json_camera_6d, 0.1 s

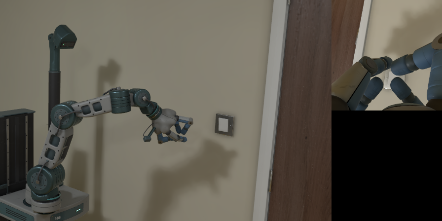R 69 109 1813, 65 59 48, -1 -62 78, 2, tips 0 0 158, 21 0 125, 0 21 125, -21 0 125. Camera 1663, 5 -98 -19
{"arm": {"position": [0.069, 0.109, 1.813], "rotation": [-0.762, 0.510, 0.399, -0.005, -0.621, 0.783], "gripper": 0.002, "thumb": [0.000, 0.000, 0.158], "index": [0.021, 0.000, 0.125], "middle": [0.000, 0.021, 0.125], "ring": [-0.021, 0.000, 0.125]}}

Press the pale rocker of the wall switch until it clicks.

{"arm": {"position": [0.114, 0.088, 1.837], "rotation": [-0.712, 0.565, 0.416, -0.099, -0.668, 0.737], "gripper": 0.002, "thumb": [0.000, 0.000, 0.158], "index": [0.021, 0.000, 0.125], "middle": [0.000, 0.021, 0.124], "ring": [-0.021, 0.000, 0.125]}}
